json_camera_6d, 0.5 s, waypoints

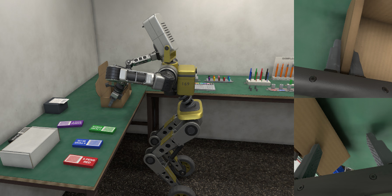R -176 -106 1898, -9 93 -34, 39 35 85, 79. L -262 46 1599, -48 78 41, 16 -39 91, 9. Base. Camera 1432, -3 -92 -38
{"right": {"position": [-0.176, -0.106, 1.898], "rotation": [-0.915, 0.056, 0.401, 0.393, 0.353, 0.849], "gripper": 0.079}, "left": {"position": [-0.262, 0.046, 1.599], "rotation": [-0.863, -0.501, -0.061, 0.160, -0.385, 0.909], "gripper": 0.009}, "base": [0.000, 0.000, 0.000]}

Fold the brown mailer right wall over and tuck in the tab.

{"right": {"position": [-0.184, -0.089, 1.823], "rotation": [-0.880, 0.168, 0.444, 0.458, 0.547, 0.701], "gripper": 0.079}, "left": {"position": [-0.263, 0.050, 1.601], "rotation": [-0.859, -0.508, -0.066, 0.158, -0.385, 0.909], "gripper": 0.000}, "base": [0.000, 0.000, 0.000]}
